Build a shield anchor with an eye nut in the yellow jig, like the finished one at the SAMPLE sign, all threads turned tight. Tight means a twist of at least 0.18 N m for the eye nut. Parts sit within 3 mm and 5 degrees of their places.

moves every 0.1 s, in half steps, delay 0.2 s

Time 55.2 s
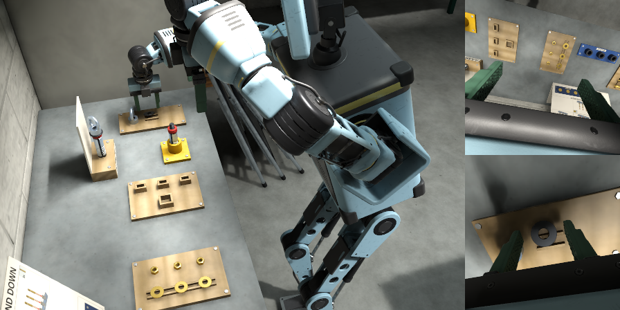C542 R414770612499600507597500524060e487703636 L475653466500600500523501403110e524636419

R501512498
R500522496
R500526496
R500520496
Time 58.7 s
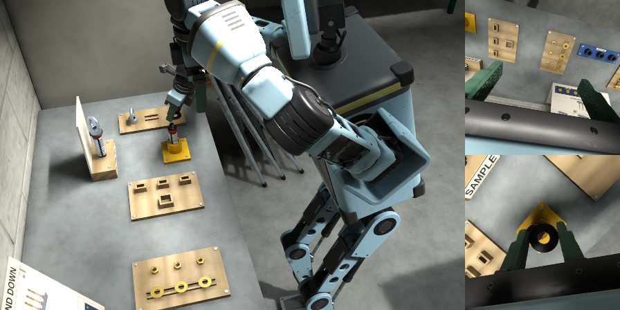C542 R447743563463592512532500595041e482695632 L475653466500600501523501403110e524636419

hold
hold
hold
R486502507
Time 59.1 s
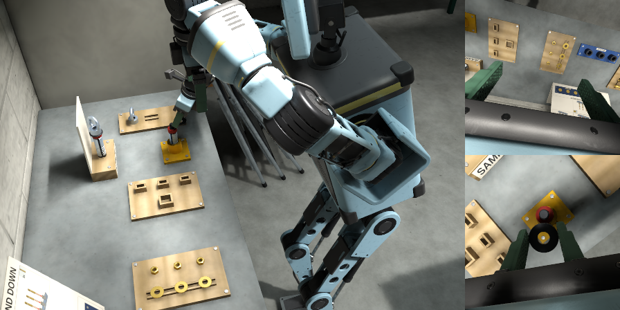C542 R449744559461591510525500597041e481695631 L475653466500600500523501403110e524636419

R473506513
R466510516
R468514515
R478516511
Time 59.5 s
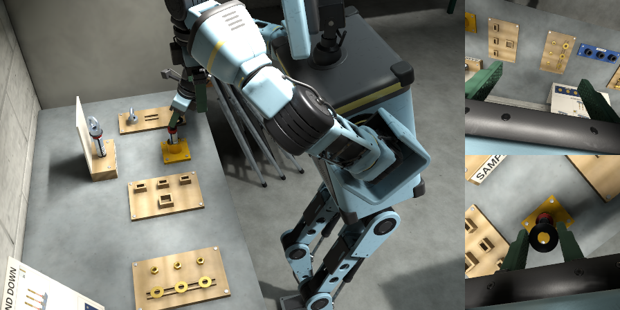C542 R444745561461591510526500597041e482696632 L475653466500600501523501403110e524636419

R490518504
R497520501
R500522500
R500520500499498502500
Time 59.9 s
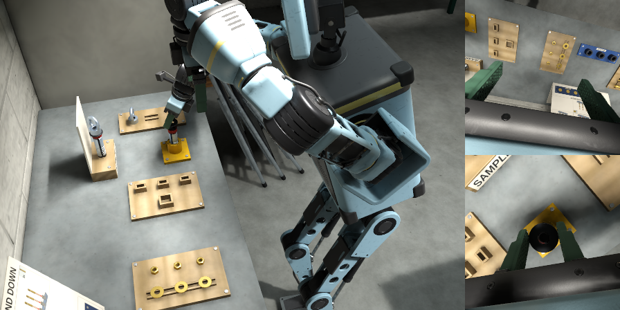C542 R441749562461591510526500597041e482698632 L475653466500600501523501403110e524636419

R500520500
R501512498500500500500
hold
R500502500
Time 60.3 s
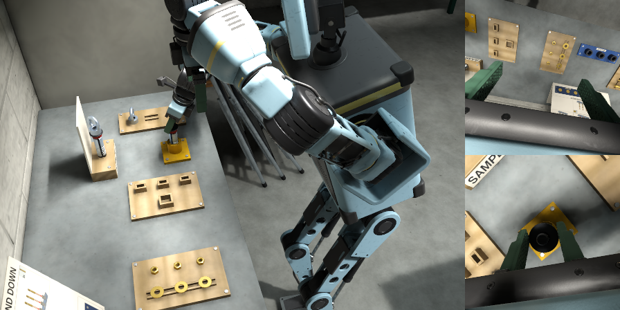C542 R441753562460591510525501597041e483699632 L475653466500600500523501403110e524636419

Re498492499
hold
hold
R500502500500500500516
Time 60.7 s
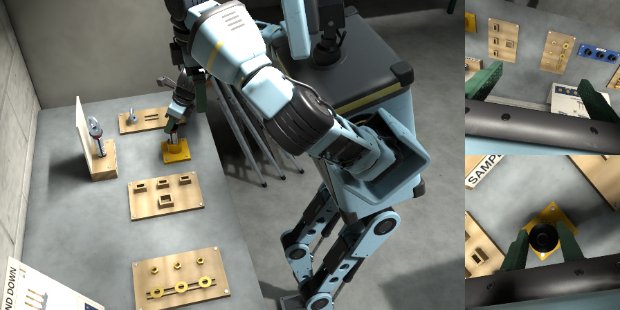C542 R441753562460591510525501597041e482698632 L475654466500600501523501403110e524636419

hold
hold
hold
hold
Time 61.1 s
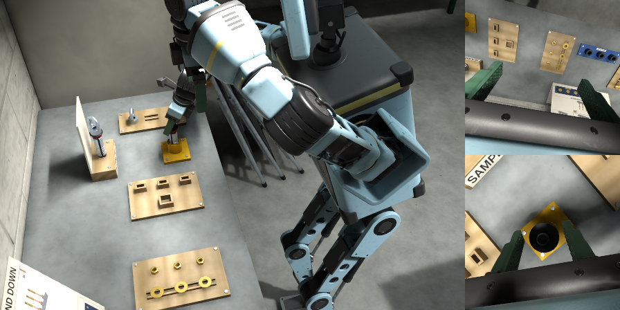C542 R441753562460591510525501597057e482698632 L475653466500600501523501403110e524636419

hold
R500480500
R497460501500498500500
R488456508499484497500
R480464518500468494500
R471478525499454491500
